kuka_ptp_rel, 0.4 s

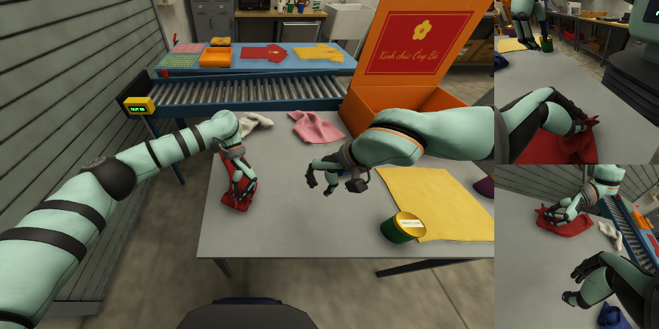R joints 128 82 -115 132 -108 55 -154, 437 -185 110, -22 -14 -97, 79 55 -26, 26, tips 12 20 104, 17 59 105, 3 59 105. L joints 84 29 -63 70 156 -117 12, 448 24 45, -61 33 -72, 22 94 24, 1, tips 10 -30 105, 18 -42 106, 1 -45 104. Torso joints 150. Base. Head 0 36. Camera 212 -1 475, 64 0 -77, 0 -100 0

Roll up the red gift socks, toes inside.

R: GRIP(25.9)
L: PTP_REL {A1 0.81, A2 -3.14, A3 -1.29, A4 -6.50, A5 0.93, A6 -2.07, A7 -0.93}
L: GRIP(0.0)
